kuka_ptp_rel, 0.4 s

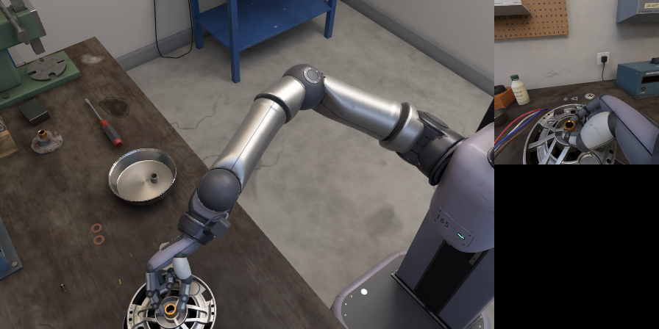R joints -54 135 -124 81 -83 -28 86, 680 -147 1013, 38 70 -61, 88 -48 0, 9, tips 13 24 104, 13 54 105, 6 38 53, -8 36 47. Torso joints 625. Camera 736 167 1723, -35 -52 -77, -81 58 -2

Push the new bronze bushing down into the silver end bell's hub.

PTP_REL {A1 0.03, A2 0.12, A3 0.16, A4 -0.22, A5 0.25, A6 -0.20, A7 -0.23}
GRIP(12.4)
SET_thumb({thumb_x -0.1, thumb_y -1.7, thumb_z 0.0})
SET_index({index_x -0.1, index_y 1.6, index_z 0.0})
